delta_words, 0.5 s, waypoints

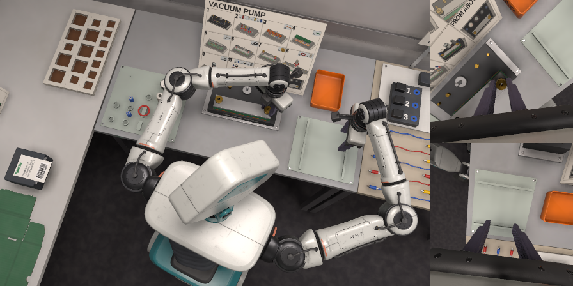R 430 1285 408, 0 100 0, 24 0 97, 56. L 184 1324 535, 0 100 0, 66 0 -75, 26. Base. Camera 2267, 0 96 29, 100 1 0

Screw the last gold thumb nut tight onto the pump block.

R right 0 tipaway 0 L left 1 down 1 cw 32 open 15 B500500500
